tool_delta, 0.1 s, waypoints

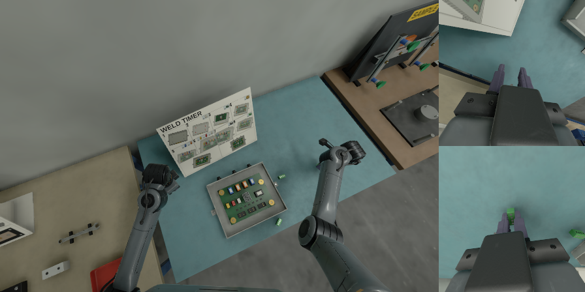R 493 830 219, 0 100 0, -71 0 -70, 14. L -203 777 121, 0 100 0, 65 0 -76, 32. Base. Camera 1714, 0 93 36, 100 0 0

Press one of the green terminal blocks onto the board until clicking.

R498509486500500501493 L500501500500500500500 B500500500
